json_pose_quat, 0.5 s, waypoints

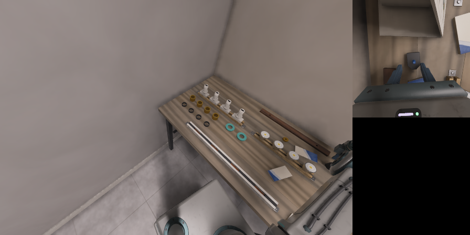R 777 -30 46, 5 -21 -98, -96 -28 1, 49. Base. Head 60 54. Camera -40 214 717, 29 51 -81, 87 -50 0
{"arm": {"position": [0.777, -0.030, 0.046], "rotation": [0.069, 0.796, -0.595, 0.081], "gripper": 0.049}, "base": [0.000, 0.000, 0.000], "head": [1.051, 0.949]}

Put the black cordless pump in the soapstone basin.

{"arm": {"position": [0.774, -0.049, 0.028], "gripper": 0.027}}
